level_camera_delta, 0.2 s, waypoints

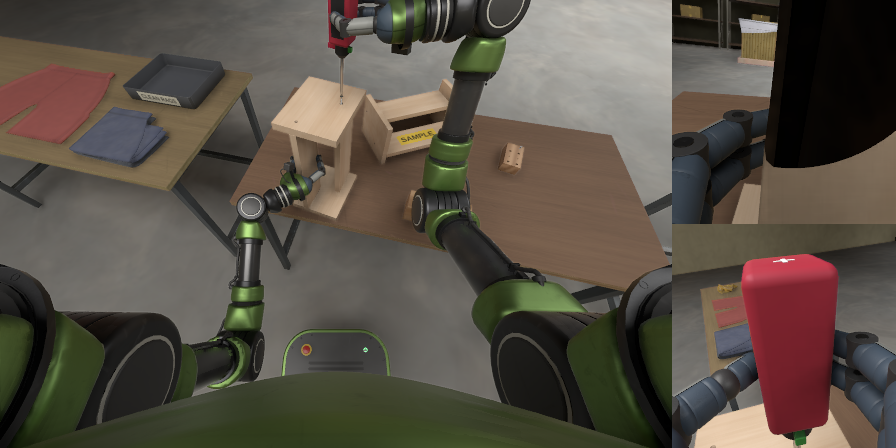R 13 190 536, -80 14 59, 59 -1 80, 35, tips 0 -22 142, 12 30 148, -12 30 148. L -71 532 533, 35 0 94, 94 -2 -35, 11, tips 0 19 144, 12 -9 145, -12 -10 146. Base. Head 0 60. Camera 701, 0 87 50, 100 0 0

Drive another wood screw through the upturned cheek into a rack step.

R500511504498500499485t500532482i500469489m500467489 L500501500500500501489t500468484i500526485m500527485 B500500500 E499500
